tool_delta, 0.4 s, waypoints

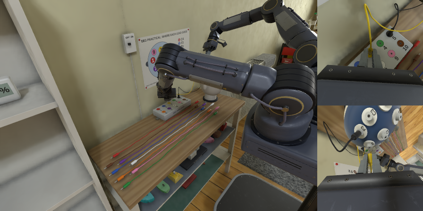R 285 309 1082, -41 81 -42, 16 -38 -91, 10. L 18 497 942, 8 74 67, 99 0 -12, 10. Base. Camera 577, -5 50 86, 100 9 0

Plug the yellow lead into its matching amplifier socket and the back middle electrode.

R509500508500499500490 L491501510500500500490
